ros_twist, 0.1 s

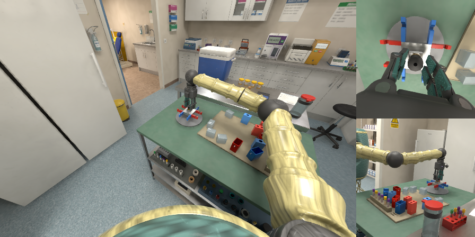R 873 -262 123, -1 -1 -100, -85 -53 1, 46. Base. Head -12 40. Camera 134 -18 639, 75 -15 -64, -20 -98 0

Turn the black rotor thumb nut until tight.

twist: {linear: {x: 0.000, y: 0.000, z: 0.000}, angular: {x: 0.01, y: -0.05, z: 1.93}}
gripper: {position: 0.046}
cmd_vel: {linear: {x: 0.000, y: 0.000}, angular: {z: 0.00}}
head: {pan: 0.00, tilt: 0.00}
